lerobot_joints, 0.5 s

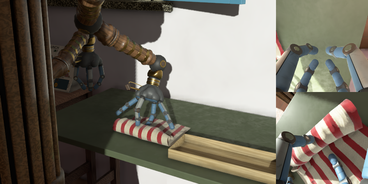R joints -47 68 116 69 -87 -83 -22, 584 -99 47, -44 4 -90, 89 -8 -44, 61, tips 0 -41 179, 146 0 157, 0 40 178, -146 0 157. L joints -21 19 26 99 -9 -116 -56, 645 236 159, 0 0 -100, -66 75 0, 35, tips 0 27 179, 27 0 179, 0 -27 179, -28 0 179. Torso joints 536. Base. Camera -720 -799 675, 83 46 -31, 48 -88 -1
{"right_j1.pos": -47.2, "right_j2.pos": 67.6, "right_j3.pos": 116.2, "right_j4.pos": 69.0, "right_j5.pos": -86.6, "right_j6.pos": -82.7, "right_j7.pos": -22.5, "right_grip.pos": 31, "right_thumb_x.pos": 0.0, "right_thumb_y.pos": -40.5, "right_thumb_z.pos": 178.6, "right_index_x.pos": 146.5, "right_index_y.pos": -0.1, "right_index_z.pos": 157.0, "right_middle_x.pos": -0.1, "right_middle_y.pos": 39.9, "right_middle_z.pos": 178.4, "right_ring_x.pos": -146.2, "right_ring_y.pos": -0.1, "right_ring_z.pos": 157.2, "left_j1.pos": -21.5, "left_j2.pos": 18.6, "left_j3.pos": 25.9, "left_j4.pos": 99.3, "left_j5.pos": -9.0, "left_j6.pos": -115.6, "left_j7.pos": -56.2, "left_grip.pos": 18, "left_thumb_x.pos": 0.0, "left_thumb_y.pos": 27.4, "left_thumb_z.pos": 179.0, "left_index_x.pos": 27.1, "left_index_y.pos": -0.2, "left_index_z.pos": 178.8, "left_middle_x.pos": 0.0, "left_middle_y.pos": -27.4, "left_middle_z.pos": 178.6, "left_ring_x.pos": -27.5, "left_ring_y.pos": -0.3, "left_ring_z.pos": 178.9, "t1.pos": 536.2, "forward.pos": 0.0, "left.pos": 0.0, "turn_left.pos": 0.0}

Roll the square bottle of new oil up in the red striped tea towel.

{"right_j1.pos": -63.4, "right_j2.pos": 71.0, "right_j3.pos": 122.0, "right_j4.pos": 94.8, "right_j5.pos": -68.8, "right_j6.pos": -66.0, "right_j7.pos": -36.8, "right_grip.pos": 41, "right_thumb_x.pos": 0.0, "right_thumb_y.pos": -49.8, "right_thumb_z.pos": 178.6, "right_index_x.pos": 145.8, "right_index_y.pos": -0.1, "right_index_z.pos": 157.6, "right_middle_x.pos": 0.0, "right_middle_y.pos": 49.5, "right_middle_z.pos": 178.4, "right_ring_x.pos": -145.4, "right_ring_y.pos": -0.1, "right_ring_z.pos": 157.4, "left_j1.pos": -21.5, "left_j2.pos": 18.7, "left_j3.pos": 25.9, "left_j4.pos": 99.2, "left_j5.pos": -9.0, "left_j6.pos": -115.6, "left_j7.pos": -56.2, "left_grip.pos": 18, "left_thumb_x.pos": 0.0, "left_thumb_y.pos": 26.9, "left_thumb_z.pos": 178.9, "left_index_x.pos": 27.8, "left_index_y.pos": -0.3, "left_index_z.pos": 178.6, "left_middle_x.pos": 0.1, "left_middle_y.pos": -27.5, "left_middle_z.pos": 178.5, "left_ring_x.pos": -27.7, "left_ring_y.pos": -0.4, "left_ring_z.pos": 178.8, "t1.pos": 535.4, "forward.pos": 0.0, "left.pos": 0.0, "turn_left.pos": 0.0}
